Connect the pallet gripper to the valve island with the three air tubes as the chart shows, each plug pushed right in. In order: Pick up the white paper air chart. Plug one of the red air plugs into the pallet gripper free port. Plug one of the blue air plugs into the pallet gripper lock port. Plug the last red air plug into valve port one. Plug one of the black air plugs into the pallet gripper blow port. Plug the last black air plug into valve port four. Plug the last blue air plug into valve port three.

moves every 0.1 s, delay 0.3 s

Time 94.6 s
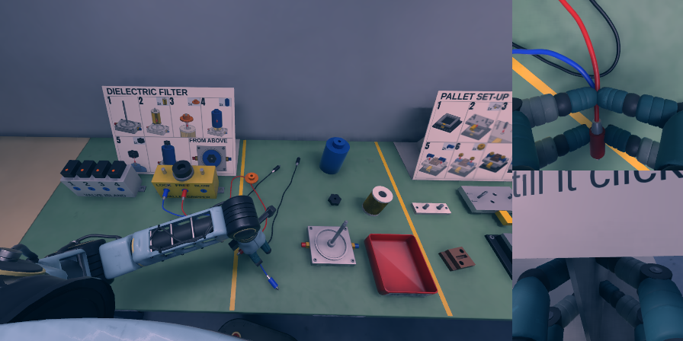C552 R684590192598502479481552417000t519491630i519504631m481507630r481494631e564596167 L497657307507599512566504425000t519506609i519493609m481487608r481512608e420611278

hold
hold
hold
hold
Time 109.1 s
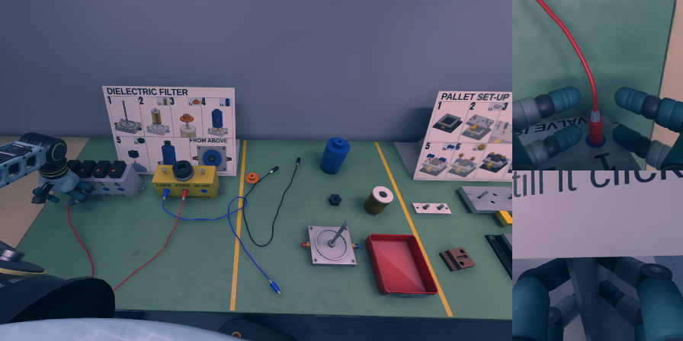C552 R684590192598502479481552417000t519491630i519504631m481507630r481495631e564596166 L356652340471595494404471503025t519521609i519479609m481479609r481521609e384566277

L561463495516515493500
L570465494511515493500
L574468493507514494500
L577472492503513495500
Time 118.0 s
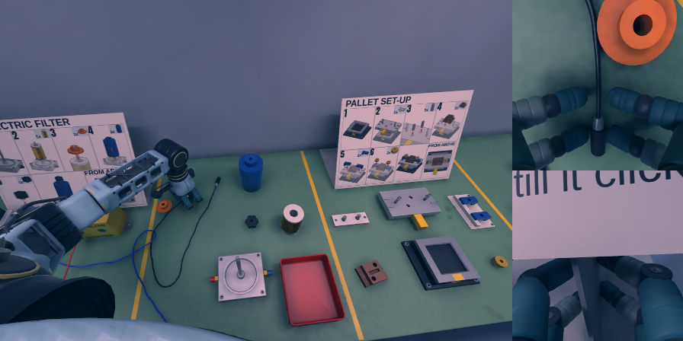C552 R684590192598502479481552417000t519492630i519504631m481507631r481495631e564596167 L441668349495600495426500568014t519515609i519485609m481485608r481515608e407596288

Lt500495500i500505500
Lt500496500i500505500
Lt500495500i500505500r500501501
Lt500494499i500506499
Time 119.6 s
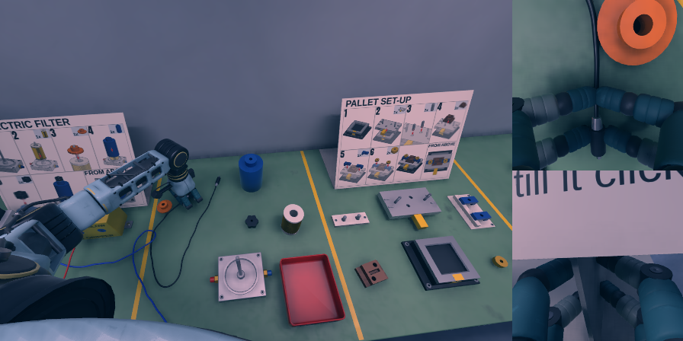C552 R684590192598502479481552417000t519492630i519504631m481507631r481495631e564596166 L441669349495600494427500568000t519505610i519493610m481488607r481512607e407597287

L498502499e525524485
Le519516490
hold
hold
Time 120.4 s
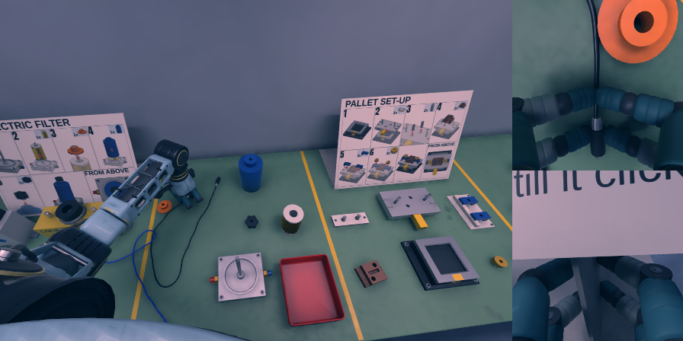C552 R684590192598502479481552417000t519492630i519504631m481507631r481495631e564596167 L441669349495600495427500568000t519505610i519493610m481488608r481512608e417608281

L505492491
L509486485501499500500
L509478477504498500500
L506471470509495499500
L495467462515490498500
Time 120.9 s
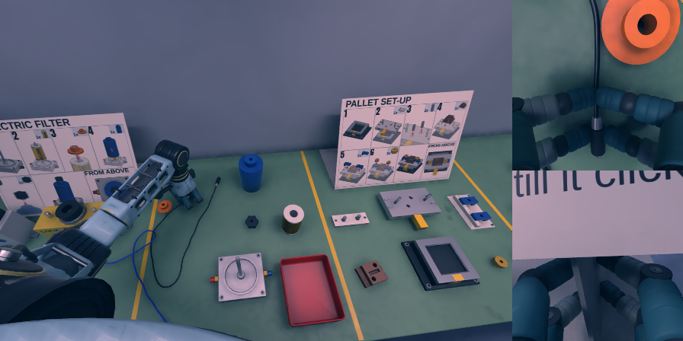C552 R684590192598502479481552417000t519492630i519504631m481507631r481495631e564596166 L442668348495600494427500568000t519505610i519493610m481488608r481512608e417608280

L483465454518485497500e465496434
L470467446515480497500e466491425
L459470440508477497500e473487422
L451476437500476497500e481484426
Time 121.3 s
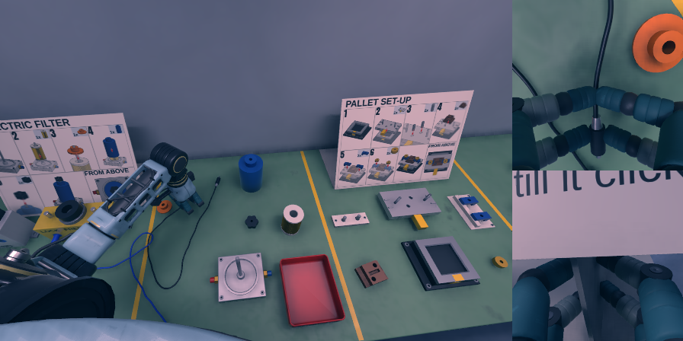C552 R684590192598502479481552417000t519492630i519504631m481507631r481495631e564596166 L444662342495600500424496565000t519505610i519493610m481488608r481512608e411609271

L445482436493475498500e490483432
L440489438490474500500
L437495441489473503500
L435503447490473509500
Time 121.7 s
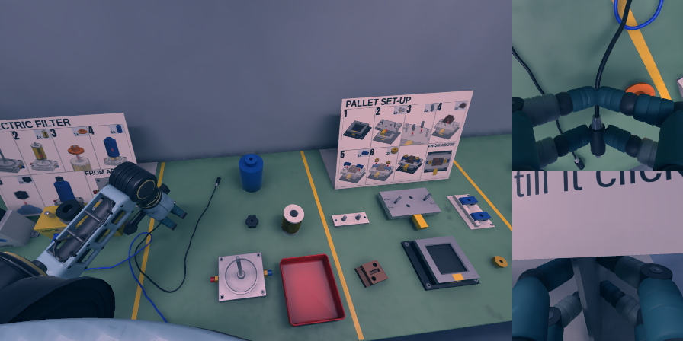C552 R684590193598502479481552417000t519492630i519504631m481507631r481495631e564596167 L434650323497599515411491544000t519505610i519493610m481488608r481512608e402605247

L435509455490473515500
L439515468491476519500
L445519482492480520500
L455521495493486516500
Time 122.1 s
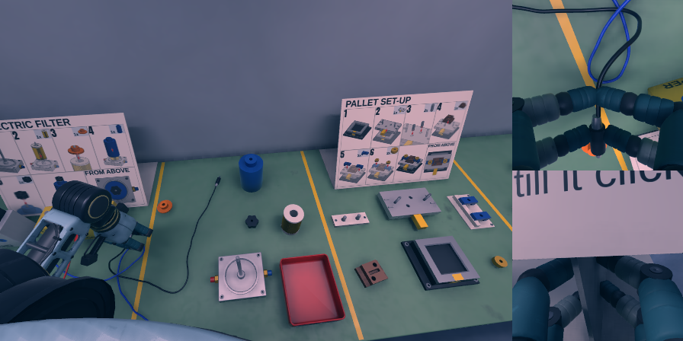C552 R684590193598502479481552417000t519492630i519504631m481507631r481495631e564596167 L415648304494600504402493518000t519505610i519493610m481488608r481512608e402600228

L466520504495492511500
L477516508497496506500
L486511508
Rt500523486i500474483
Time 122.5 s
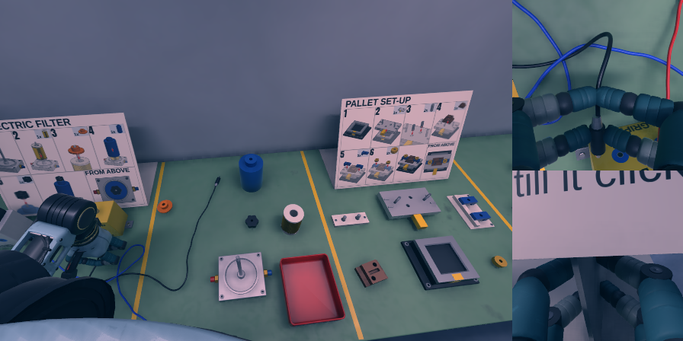C552 R684590193598502479481552417000t519492630i519504631m481507631r481495631e564596167 L398653296476597492403476497000t519505610i519493610m481488608r481512608e401598225

hold
hold
hold
L499501501
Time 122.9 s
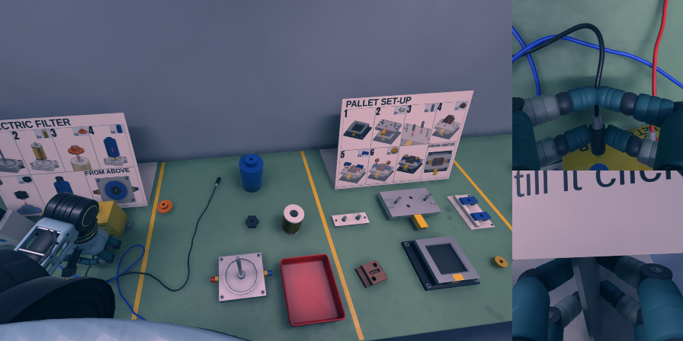C552 R684590192598502479481552417000t518492630i519504631m481507631r481495631e564596167 L392657298472595488405471494000t519505610i519493610m481488608r481512608e400598229

L499501503500499500500
L500500505e502505505
L500500507500498500500
L500500508
L500500508
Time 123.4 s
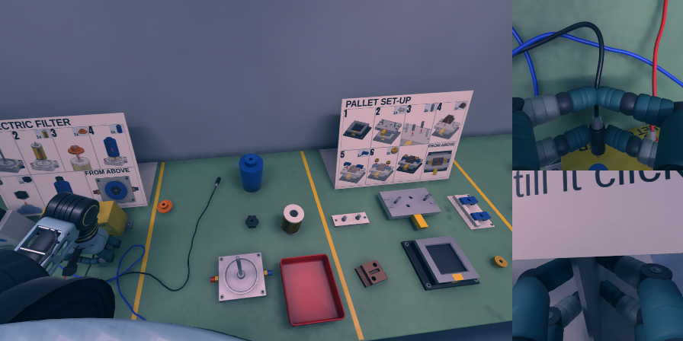C552 R684590193598502479481552417000t518492630i519504631m481507631r481495631e564596167 L392658299471595488405470494000t519505610i519493610m481488608r481512608e400598229

L499500508499499500500
L499500508
L499500507
L499500508
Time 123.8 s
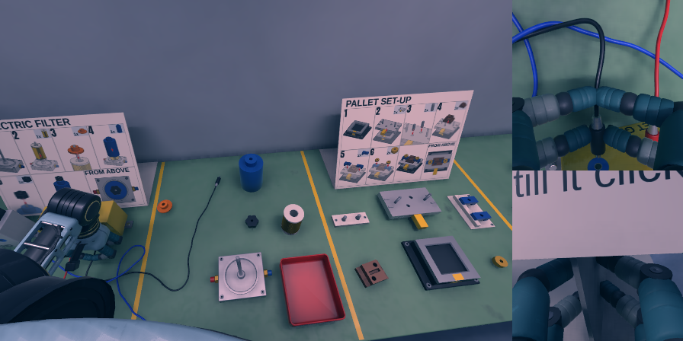C552 R684590193598502479481552417000t518492630i519504631m481507631r481495631e564596167 L392657301471595488405470492000t519505610i519493610m481488608r481512608e400600232

L499500507
L499500506
L499500504
hold
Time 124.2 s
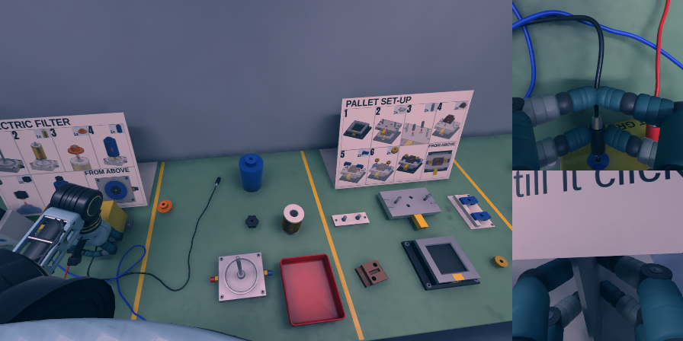C552 R684590193598502479481552417000t518492630i519504631m481507631r481495631e564596167 L392657303471595487405470492000t519505610i519493610m481488608r481512608e399600235

hold
hold
Lt500492494i500512491m500508495r500493495
L499500502t500490491i500516486m500512491r500488491
L499500504t500489490i500517485m500513490r500487490
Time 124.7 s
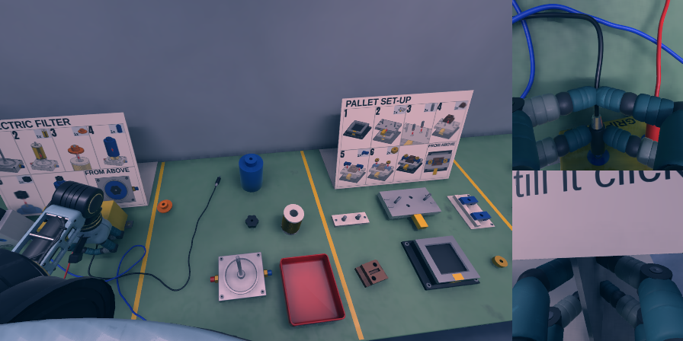C552 R684590193598502479481552417000t518492630i519504631m481507631r481495631e564596167 L391657304472595487405470492000t519505610i519493611m481488608r481512608e399601236

L498500506
L498500507
L498500509m500513490
L498501510
L498501511
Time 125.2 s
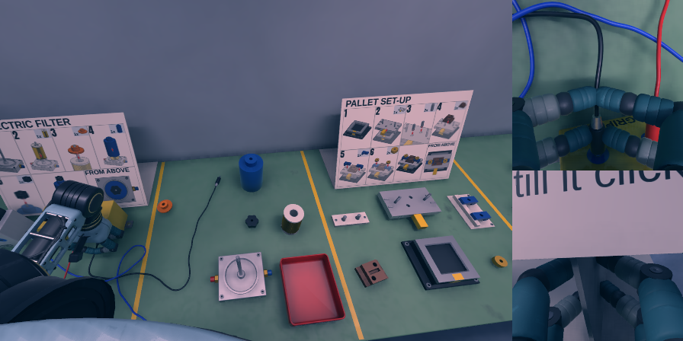C552 R684590193598502479481552417000t518492630i519504631m481507631r481495631e564596167 L391657305472595487405470492000t519504610i519493610m481488608r481511607e399601237

L498501512
L498501512
L498500512
L498500511
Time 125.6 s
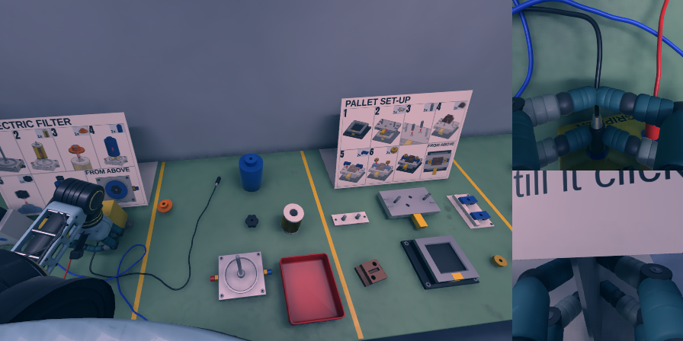C552 R684590193598502479481552417000t518492630i519504631m481507631r481495631e564596168 L391657307471595487405470492000t519504610i519493610m481488608r481511607e399601239

L499501502
L499501502
hold
hold
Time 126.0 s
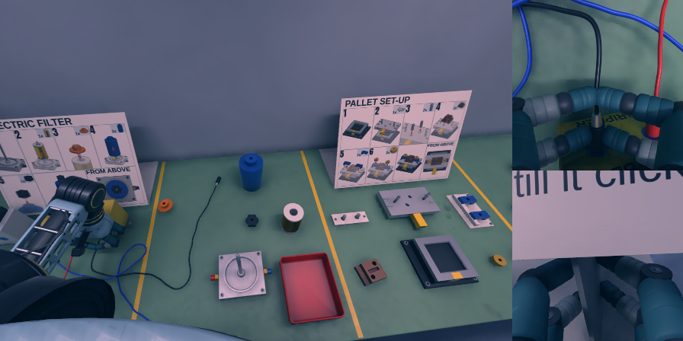C552 R684590193598502479481552417000t518492630i519504631m481507631r481495631e564596169 L391657309471595487405470492000t519504610i519493610m481488608r481511607e399601242

hold
hold
L500500502500500500500
L500500500
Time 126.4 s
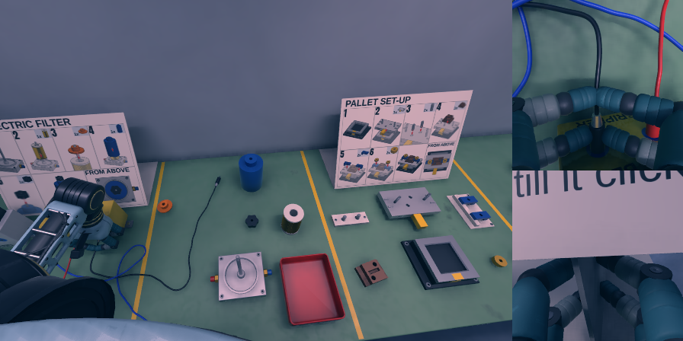C552 R684590193598502479481552417000t518491630i519504631m481507631r481495631e564596167 L391657307471595487405470492000t519504610i519493610m481488608r481511607e399601239

hold
hold
hold
hold
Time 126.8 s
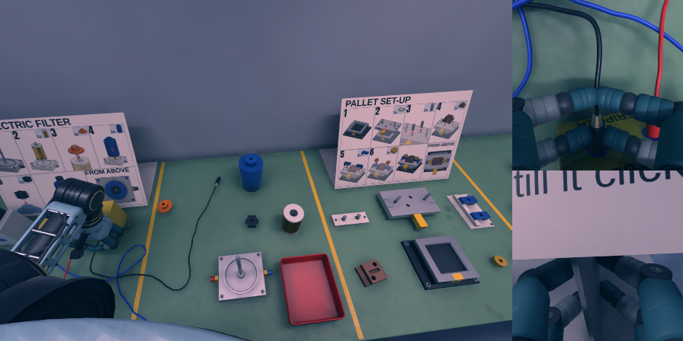C552 R684590193598502479481552417000t518492630i519504631m481507631r481495631e564596167 L391657307471595487405470492000t519504610i519493610m481489608r481511607e399601238

L500500500
L500500499
L500500498
L500500497
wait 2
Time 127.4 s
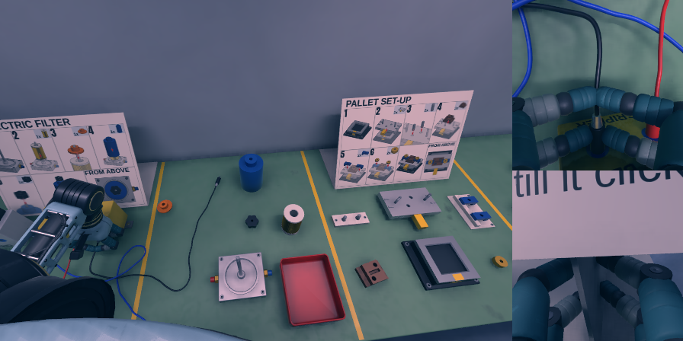C552 R684590193598502479481552417000t518492630i519504631m481507631r481495631e564596167 L391657306471595487405470492000t519504610i519493610m481489608r481511607e399601237

hold
L500500499
hold
hold
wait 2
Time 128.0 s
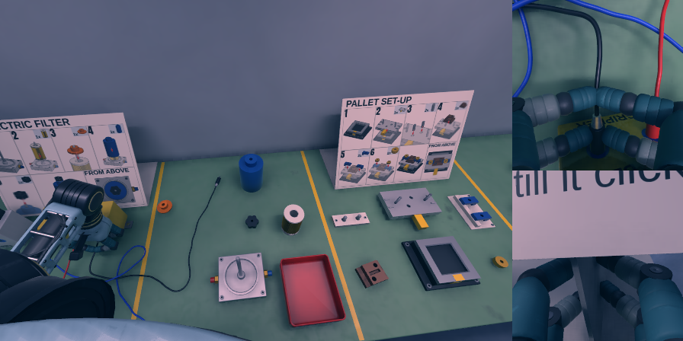C552 R684590192598502479481552417000t518492630i519504631m481507631r481495631e564596166 L391657306471595487405470492000t519504610i519493610m481489608r481511607e399601237

L500500498t500493493i500512489m500509493r500491493
L500500497t500504497i500500495m500501498r500500498
Lt500510498i500489498m500493501r500507501
Lt500514500i500486500m500492502r500509502
Lm500491502r500509502
L499500499i500494501m500496501r500504501
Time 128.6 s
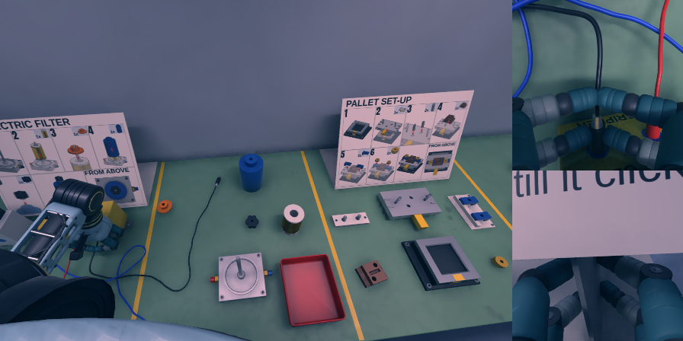C552 R684590192598502479481552417000t518492630i519504631m481507631r481495631e564596166 L391657306471595487405470492000t519506609i519493609m481488608r481512608e399601237

hold
Lt500501500
hold
L500499500
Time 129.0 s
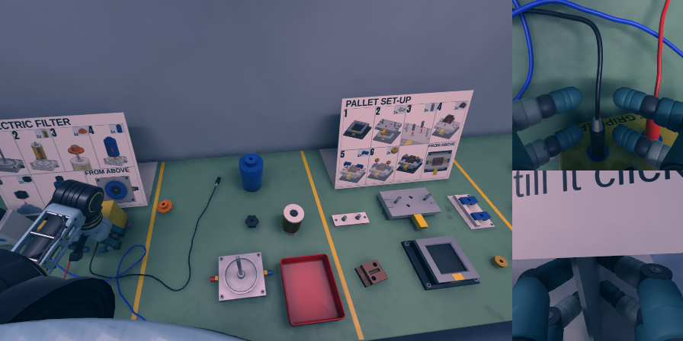C552 R684590193598502479481552417000t518492630i519504631m481507631r481495631e564596167 L391657305471595487405470492023t519519609i519480609m481480609r481521609e399601237

L501496499
L502491499
L507484498502501498500
L513477497504502495500t500504500i500496500m500497500r500503500
L525473501508503491500t500505500i500495500m500496500r500504500
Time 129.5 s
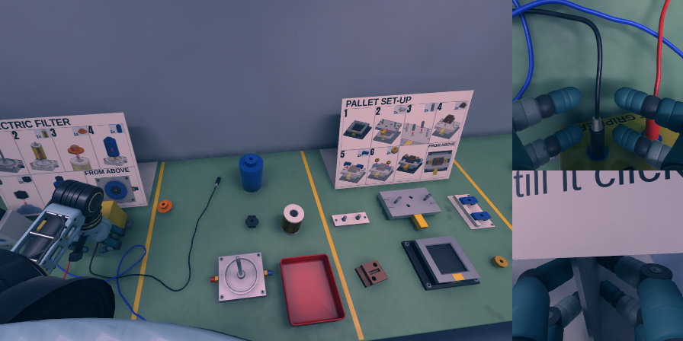C552 R684590193598502479481552417000t518492630i519504631m481507631r481495631e564596167 L391657305471595487405470492023t519520609i519480609m481480609r481520609e399601237

Rt501523487i499474483r499529479 L535473507512505487500t500503500i500497500r500503500
L547477519514506485500t500503501i500497501m500496501r500503501
L555481530514508485500
L560487541514508488500r500502501
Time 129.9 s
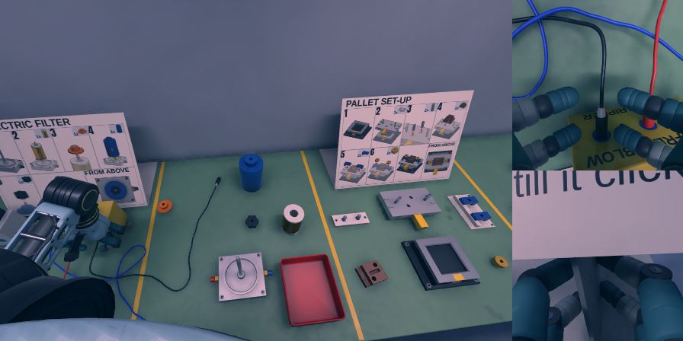C552 R684590192598502479481552417000t518492630i519504631m481507631r481495631e564596167 L394651305474596490404473492027t519522609i519478609m481478609r481522609e399600234

L562492547514507491500e512518533
L563496551514507494500i500499500e514519539
L562498553514506495500
L562500554512506496500
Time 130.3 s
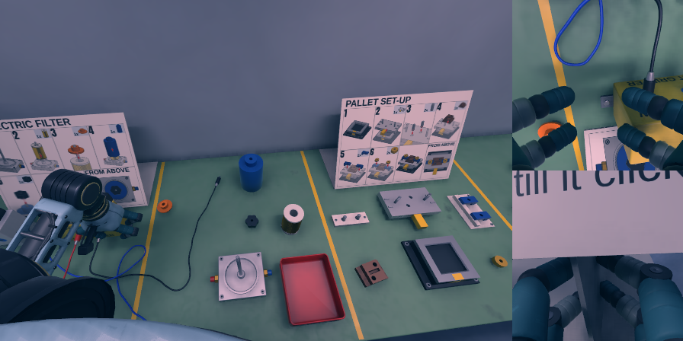C552 R684590193598502479481552417000t519491630i519504631m481507631r481495631e564596167 L411644313489599508401489497034t519526610i519475610m481474610r481525610e402603235

L562502555510506496500
L562504556504506497500e530513561
L561506556498506497500e539509569
L559509554489507498500e547503576
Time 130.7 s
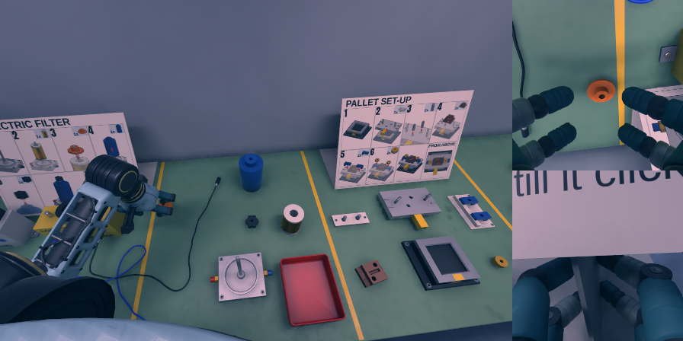C552 R684590193598502479481552417000t519491630i519504631m481507631r481495631e564596167 L431643329495597522400495503035t519526610i519474610m481474610r481526610e407609248

L556510552482507499500e553493580
L548511544478507500500
L538512535478506501500
L526511523482504501500
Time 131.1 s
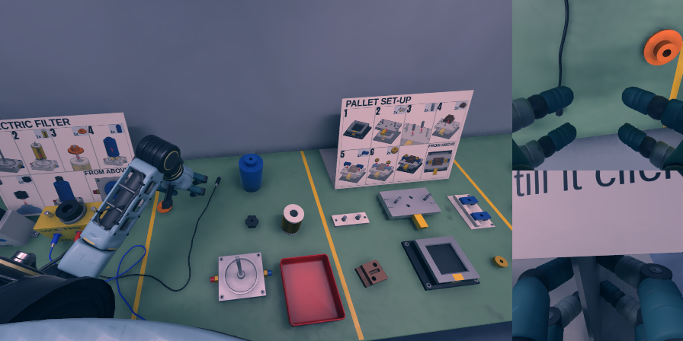C552 R684590193598502479481552417000t519491630i519504631m481507631r481495631e564596167 L450645346499598521400498509035t519526610i519474610m481474610r481526610e417612269

L516509513488502501500
L507505506
L502503502498501500500
hold
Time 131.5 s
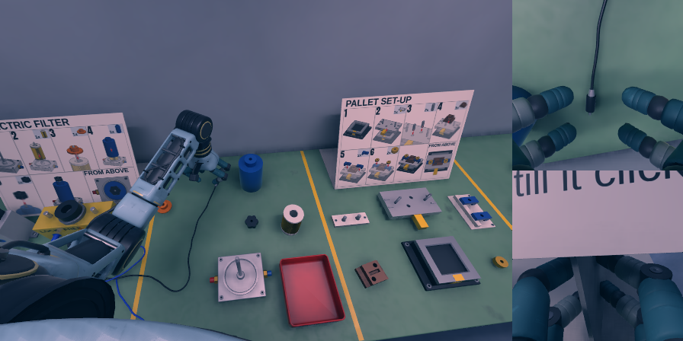C552 R684590192598502479481552417000t519491630i519504631m481507631r481495631e564596166 L463649358499600497401500516035t519526610i519474610m481474610r481526610e432607290

hold
hold
L499509501500502500500t500497499i500502499m500502499r500498499
L498519501500504500500t500496499i500504499m500504499r500496499
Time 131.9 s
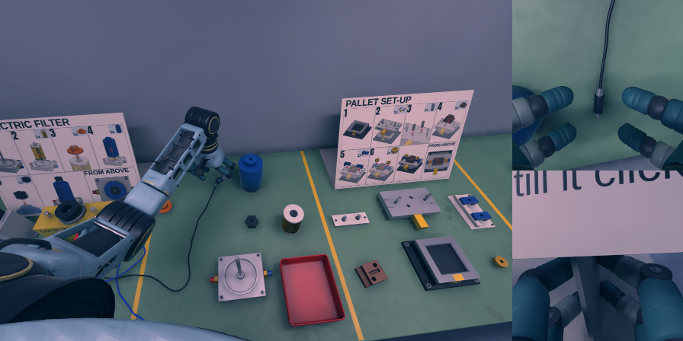C552 R684590192598502479481552417000t519491630i519504631m481507631r481495631e564596166 L466651359499600492401500516035t519526610i519474610m481474610r481526610e436605294

L497531501500506500500
L497538501500506500500t500497499i500504499m500504499r500496499
L498537500m500502498
L498532500t500496498i500505497m500504497r500495497
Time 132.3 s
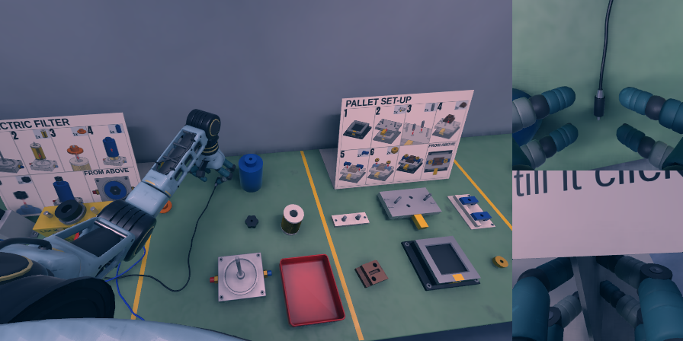C552 R684590192598502479481552417000t519491630i519504631m481507631r481495631e564596166 L466653360499600492402500518032t519523609i519476610m481475610r481524610e436605294

L499523499501501500500t500499500i500502499m500502499r500498499
L499516499t500498499i500504498m500504499r500496498
L499509499t500501501i500499501m500500501r500501501
Lt500501501m500499502
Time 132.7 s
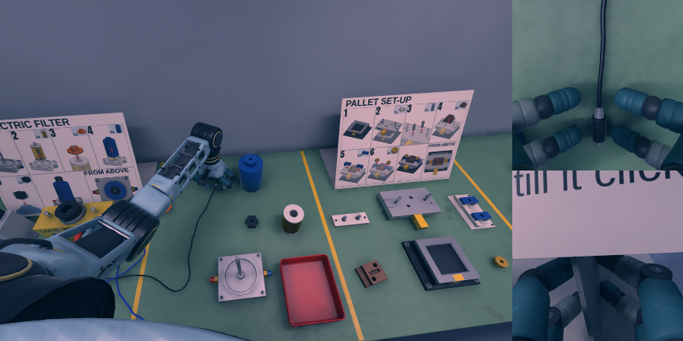C552 R684590192598502479481552417000t519491630i519504631m481507631r481495631e564596166 L465665360498600491403500523024t519520608i519480608m481479608r481520608e438605294

L498502499i500498502r500502502
Lm500498502r500503502
hold
Lt500495500i500505500m500503502r500497502
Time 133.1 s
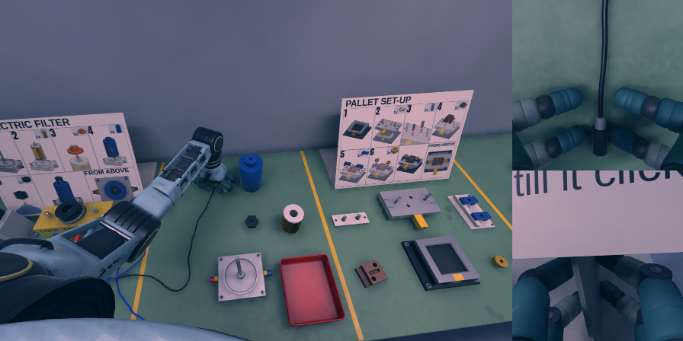C552 R684590192598502479481552417000t519491630i519504631m481507631r481495631e564596166 L466668361498600492403500524023t519520609i519481608m481482607r481518607e438606294

hold
Lt500495500i500505500m500503502
Lt500495500i500505500m500504501r500496501
Lt500495500i500505500m500504501r500496501
Lt500495500i500505500m500504501r500496501
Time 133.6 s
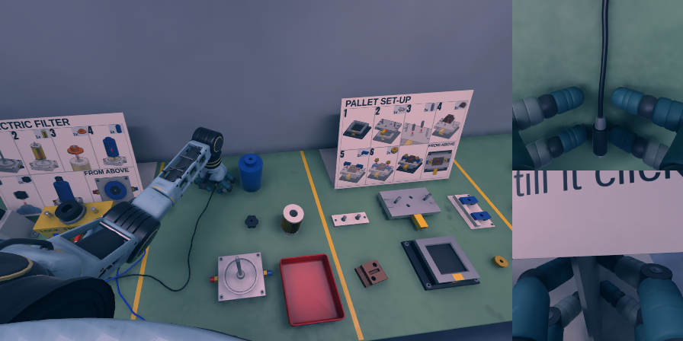C552 R684590193598502479481552417000t519491630i519504631m481507631r481495631e564596167 L465668361498600493403500524017t519516609i519483609m481484608r481516608e438606294

Lt500495500i500505500m500498501r500502501
Lt500495500i500505500
Lt500495500i500505500
Lt500495500i500505500
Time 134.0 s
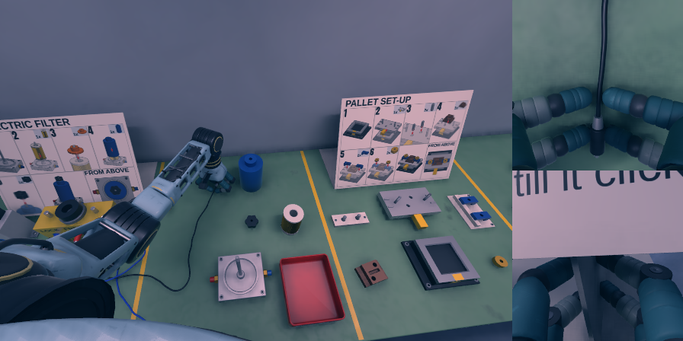C552 R684590192598502479481552417000t519491630i519504631m481507631r481495631e564596167 L465668361498600493403500524007t519511609i519488609m481487608r481513608e438606294

Lt500495500i500505500
Lt500494499i500506499
Lt500498499i500507499
Lt500497497i500504497m500501500r500499500
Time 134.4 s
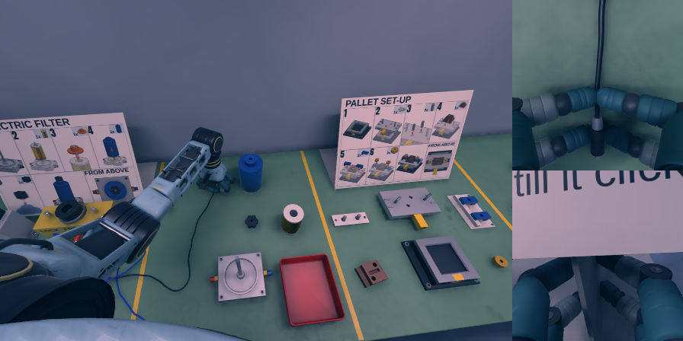C552 R684590192598502479481552417000t519491630i519504631m481507631r481495631e564596166 L465668361498600493403500524000t519506610i519493610m481486607r481514607e438606294

Lt500495495i500507494m500504498r500496498
Lt500493494i500509492m500507496r500493496
Lt500492494i500510492m500507496r500493496
Lm500506497
